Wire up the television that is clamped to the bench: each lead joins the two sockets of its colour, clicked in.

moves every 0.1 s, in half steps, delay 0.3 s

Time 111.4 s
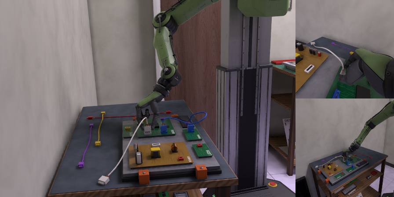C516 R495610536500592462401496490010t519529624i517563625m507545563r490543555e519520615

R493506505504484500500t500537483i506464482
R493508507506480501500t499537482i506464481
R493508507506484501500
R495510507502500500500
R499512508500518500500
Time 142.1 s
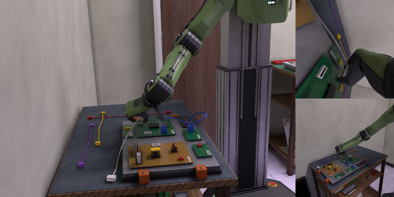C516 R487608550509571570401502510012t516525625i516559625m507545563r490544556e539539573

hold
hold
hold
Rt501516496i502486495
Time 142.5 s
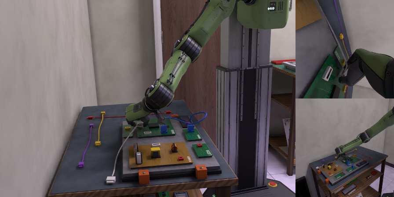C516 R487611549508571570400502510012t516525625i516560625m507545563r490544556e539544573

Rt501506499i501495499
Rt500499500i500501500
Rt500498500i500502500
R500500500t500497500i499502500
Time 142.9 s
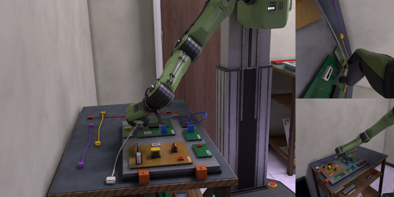C516 R487611549508571570400502510012t516525625i516560625m507545563r490544556e539544573

Rt501496500i500503500
Rt500491500i500513500m500501503r500498504
Rt500495500m500500505r500499505
Rt499498500m500500506r500499505
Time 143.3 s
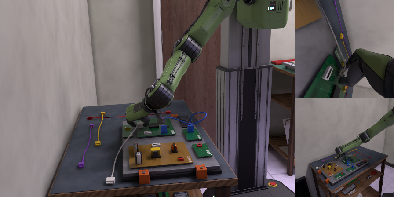C516 R487612550508571570400502510016t516522625i515563626m507545563r490544556e539544573

Rm500500506r500499505
Rm500499505r500499504
Rm500499504r500499504
Rt500501500m500499503r500499502
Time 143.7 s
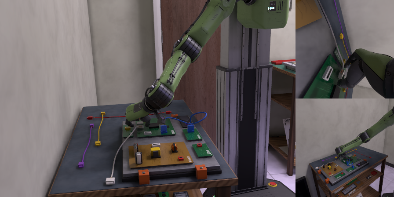C516 R487612549508571570400502510028t515517625i515575625m507545569r490542562e539544573

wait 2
R500496498
R500492496
R499484490
R498474484
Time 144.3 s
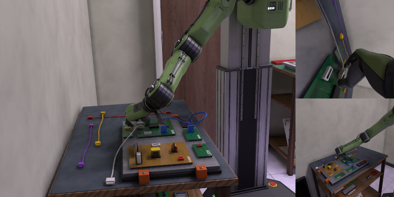C516 R487611549508571570400502510027t515518625i515576625m507544574r490540566e539544573

R497464477498500500500
R499462476
R498468480498500500500
R498474484
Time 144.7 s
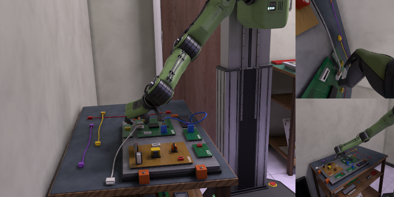C516 R486606546508571570400502510027t515518625i515576625m507544574r490540566e538543572

R499484492
hold
hold
hold
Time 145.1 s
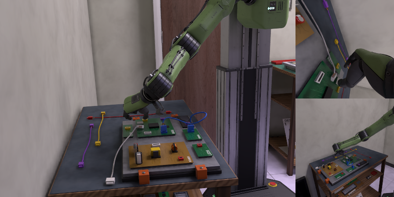C516 R486601543508572569401502510027t515518625i515576625m507544574r490540566e537541571

R499510506493522507500
R497520512486540513500
R498528514487538509500
R500532516492526503500
R500534516494514501500
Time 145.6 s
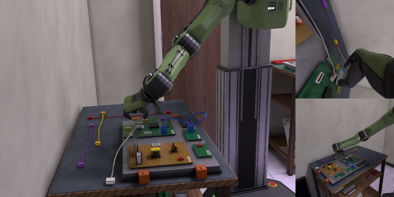C516 R486602543511573567401501515027t515518625i515576625m507544574r490540566e537540570

R500530516496508500500
R503524512498504500500
R503518506498502500500
R502512502
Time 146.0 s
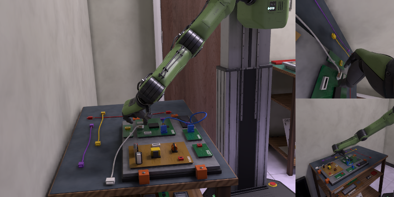C516 R486609546521579558407499536027t515518625i515576625m507544574r490540566e540537563

R500506502
hold
hold
hold
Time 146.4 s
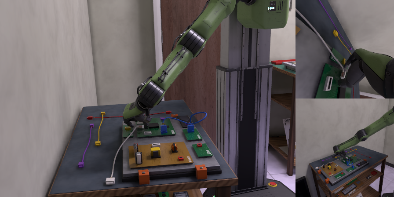C516 R487612548522580556407500537027t515518625i515576625m507544574r490540566e541537562

Rt500505500i500496500
R500498498t500506500i500495500
Rt500506500i500495500
Rt500506500i500495500
Rt500505500i500495500
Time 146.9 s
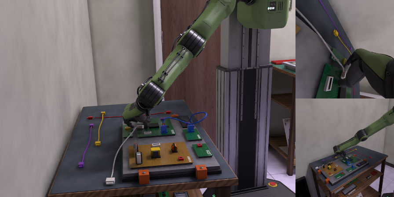C516 R487613548522580556407500537023t515520625i515573626m507544574r490540566e541537562

Rt500505500i500495500
Rt500506500i500495500
Rt499506500i500494500
Rt500505498i501495498
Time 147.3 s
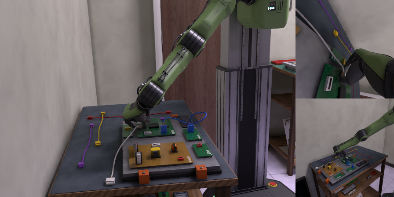C516 R487612548522580556407500537013t516527625i515567626m507544574r490540566e541537562

Rt501512496i502487496m500500497r500500498
Rt502519493i503481493r500500497
Rt502520493i503481493m500500497r500500497
Rt502520493i503480493m500500497r500500497
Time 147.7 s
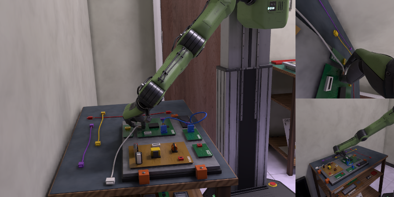C516 R487612548522580556407500537010t515529625i516565626m507544574r490540566e541537562

Rm500500497r500500497
Rm500500497r500500497
Rm500500497r500501497
hold
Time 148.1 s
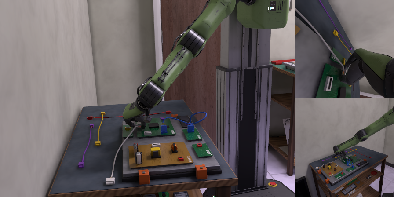C516 R487612548522580556407500537009t515530624i516564625m507544570r490540562e541537562

Rm500500497r500501497
hold
Rm500500497r500501498
hold
hold
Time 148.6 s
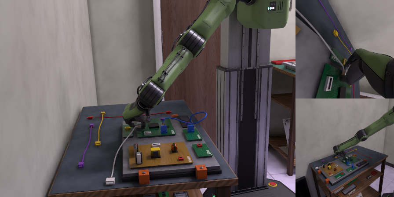C516 R487612548522580556407500537009t515530624i516564625m507544565r490542556e541537562

R500490500e500492500
R500476500e500478500
R500460500e498464500
R502448500e498456502
R502444502e498452502
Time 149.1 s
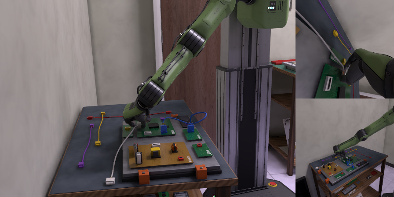C516 R487611548522579557407500537009t515530624i516564625m507544563r490542556e541537562

R502446502e498452500
R502450502e500454500
R502454500e500454500
R502456502t503520493m500501500r500501500e500454500
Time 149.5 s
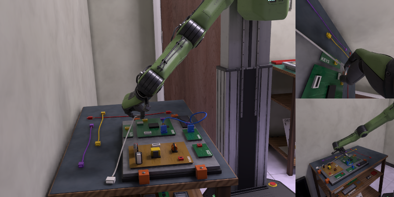C516 R486601548522579557407499537009t515530624i516564625m507544563r490542556e541528562

R502464502e502456498
R502476500e502470498
Re502488500
hold
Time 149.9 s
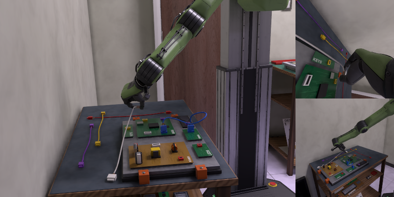C516 R486590548522579557407500537009t516530624i516565625m507545563r490543556e541516562

R498500500
hold
hold
hold
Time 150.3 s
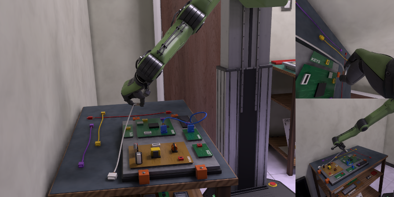C516 R487590548522579557407500537009t516530624i516565625m507545563r490543556e541515562

R499512494493498511500t503521493i503478492
R495526487485496522500t503522493
R492542485473496539500
R489546487460500550500
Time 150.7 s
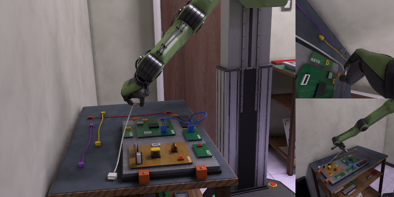C516 R486590547520581555407498537009t516530624i516564625m507545563r490543556e541516563

R495544491450504551500
R497534494445508544500
R503526494439508537500
R509522493434504529500
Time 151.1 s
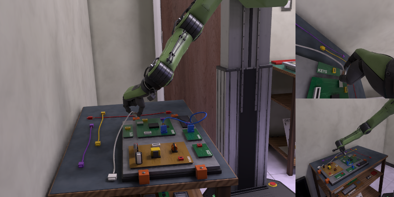C516 R484599544496593538410480538009t517530624i517564625m507545563r490543556e541523573

R517514490431494518500
R522500486431480508500
R532484482442460495500
R541472481461440487500
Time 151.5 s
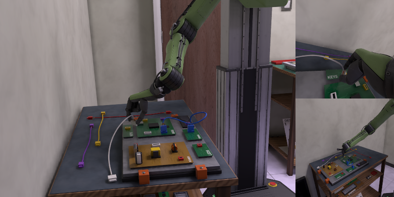C516 R484604541471595490416480551009t517530624i517564625m507545563r490543556e535528596

R544474481487426486500
R540486486507426493500
R525510491513450495500
R510530497508476497500
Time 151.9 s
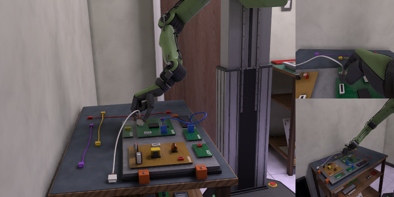C516 R491600536485588456403496526009t517530624i517564625m507545563r490543556e526520611

R504526500
hold
hold
hold
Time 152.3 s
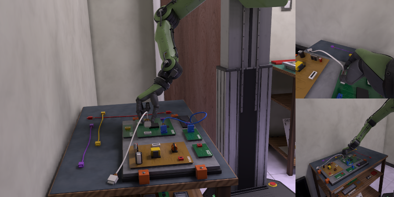C516 R496603535501591460400499495009t517530624i517564625m507545563r490543556e522514614

R500500500
R498500500
hold
R498500500
hold
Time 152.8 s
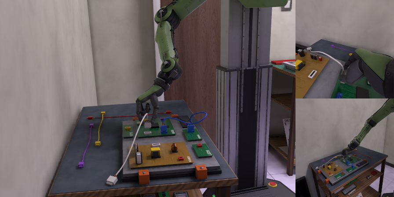C516 R496603535501592460400499495009t517530624i517564625m507545563r490543556e522515615

hold
hold
R500502500502500500500
R500506498504498502500
R500510498506496503500
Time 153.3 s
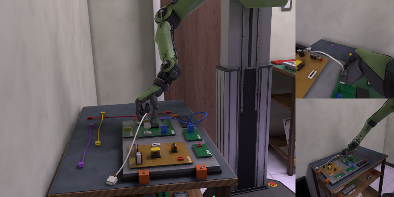C516 R496603535501591460400499495009t517530624i517564625m507545563r490543556e522515614

R500510500
R500510500
R500508500502500500500
R500508500
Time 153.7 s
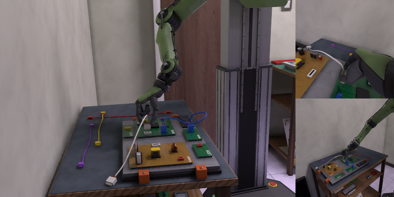C516 R496605535501593462400498493009t517530624i517564625m507545563r490543556e524517614

R500504498
R501502494
R502500496
R504500502
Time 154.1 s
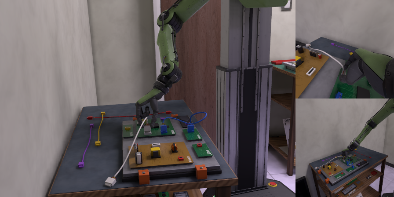C516 R496607535501593463400498493009t517530624i517564625m507545563r490543556e525519614

R501500506
R499500508500500500500
R498500504
R496502498
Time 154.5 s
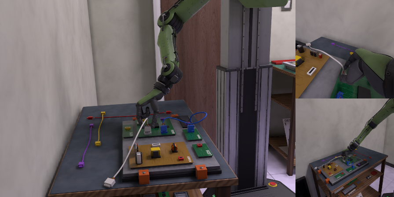C516 R496607535501593463400498493009t517530624i517564625m507545563r490543556e525519614

R499502494
R503502494
R504500496
R504500500
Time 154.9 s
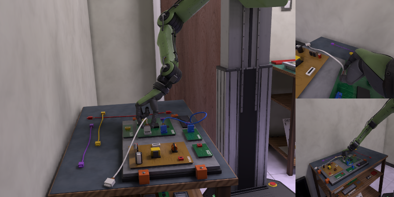C516 R495607535501593463400498493009t517530624i517564625m507545563r490543556e525519613

R502502504
R497502506
R496500504502494500500
R494500497502486500500
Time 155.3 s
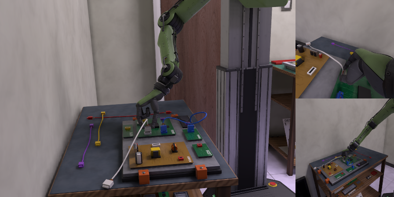C516 R496607535501593464400498493009t517530624i516564625m507545563r490543556e526520613

R496502496502480500500
R498502496502482500500
R504502500502494500500
R508502503502510500500
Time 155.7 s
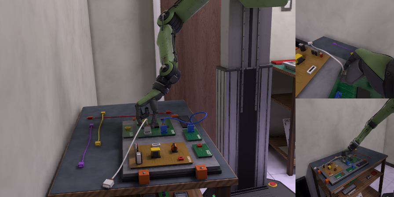C516 R495608535504593465401498485009t518530624i517564625m507545563r490543556e525518614

R507502505500524500500
R506502505500532500500
R502502504500528500500t500521493
R498502504
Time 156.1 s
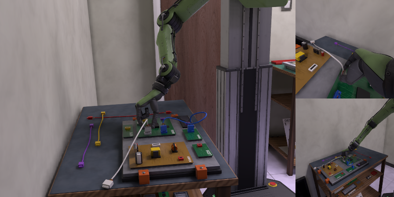C516 R496608535502594465401498489009t518531624i517565625m507545563r490543556e525519614

R493502505500494500500
R491502505502478500500
R493504505504472500500
R498504504504472500500
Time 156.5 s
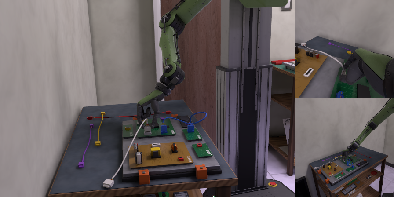C516 R496608536498594465400497498009t517530625i517564625m507545563r490543556e526521613

R502504504504488500500
R504504504502508500500
R504504502500514500500
hold
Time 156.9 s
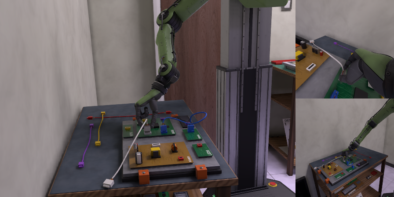C516 R495608536503594467402497482009t517530624i517564625m507545563r490543556e524518614

hold
R500498502
R500492500498500500500
R500494496496502498500
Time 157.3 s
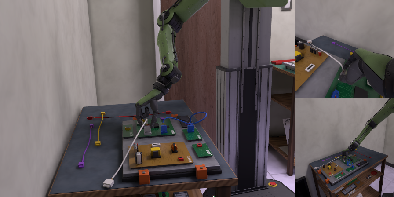C516 R495608537501594467401497488009t517531624i517564625m507545563r490543556e525519614

R503496492496506498500
R503500492496508498500
R503498490496506498500
hold
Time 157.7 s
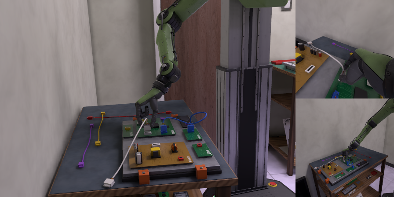C516 R495607536501594465401497490009t516530624i517564625m507545563r490543556e524518614

R500498498498502500500
R500500500
hold
hold
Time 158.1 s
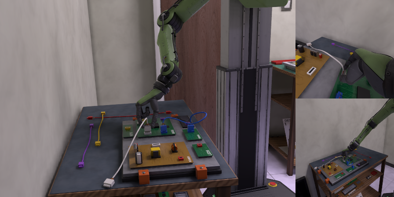C516 R496607535501593463400498493009t516530624i517564625m507545563r490543556e525519614

R500502500
R500506498502500500500
R500506498
R500506500
R500506502502496500500
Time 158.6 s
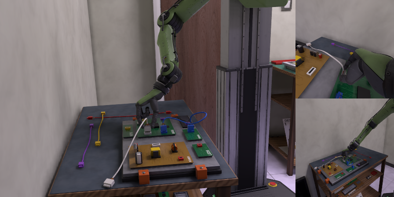C516 R496607535501593463400498493009t516530624i517564625m507545563r490543556e525519613

R500506504502494500500
R499506506500502500500
R499506508500508500500
R499506508502500500500
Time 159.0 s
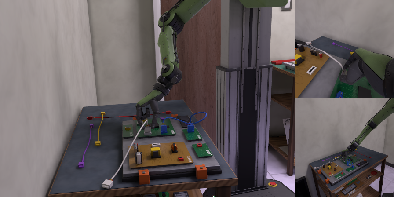C516 R496608534501593465400498491009t517530624i517564625m507545563r490543556e526520613

R499506510504488500500
R497506510504490500500
R499508510504500500500
R499508508
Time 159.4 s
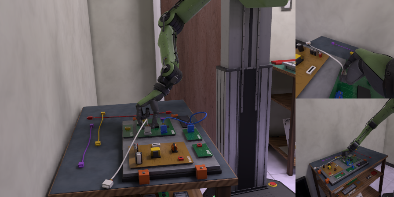C516 R496608535502594465401498489009t518531625i517564625m507545563r490543556e525519614

hold
hold
hold
hold
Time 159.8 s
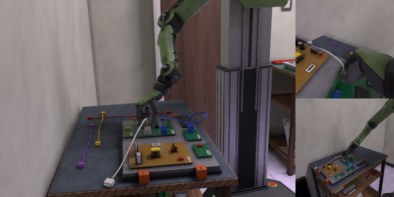C516 R496608536501594466401497489009t518531624i517564625m507545563r490543556e525519614

R497506508500500498500
R495504507498498498500
R495504509500494498500
R497506510500500498500
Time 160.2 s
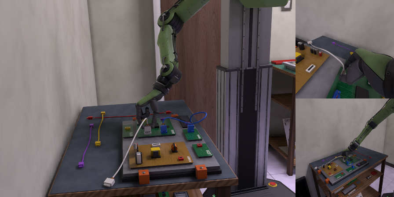C516 R496608536502594465401498489009t518531625i517564625m507545563r490543556e525519614

R497506508500512500500
R499508506t497522492
R500508504502498500500
R498510504502492500500
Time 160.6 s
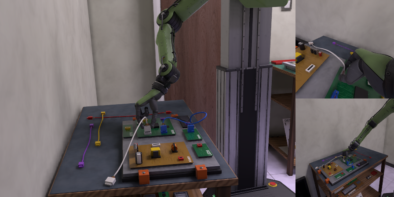C516 R495608537502593464400499490009t519530625i517564625m507545563r490543556e525518614

R498510504502498500500
hold
hold
R498510504
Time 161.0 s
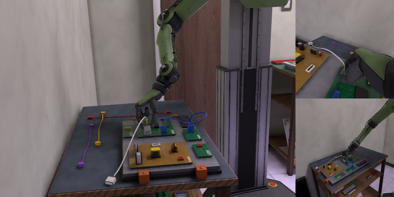C516 R496608536503593464401499489009t518531624i517565625m507545563r490543556e525518614

hold
hold
hold
Rt499531487i504468485
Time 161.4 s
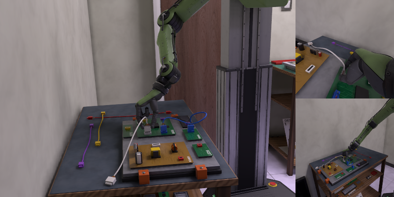C516 R496608536502593464401499489009t518531624i517565625m507545563r490543556e525519614

Rt500535483i505463481
Rt500536483i506463481
R497510508
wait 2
R497512508502502500500
